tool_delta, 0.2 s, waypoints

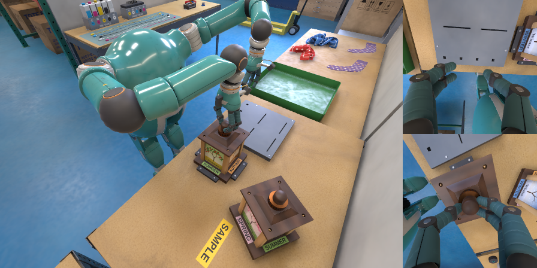R 86 459 476, 0 100 0, 54 0 -84, 22, tips 0 -21 145, 12 20 146, -12 18 146. L 214 472 731, -1 100 0, -61 -1 -79, 49, tips 0 34 145, 12 -33 146, -12 -33 147. Base. Camera 647, 1 73 68, 100 -1 0

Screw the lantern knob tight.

R501500501500500560485t500517493i500486496m500488496 L500500499500500500501t500499500i500500500m500500500 B500500500
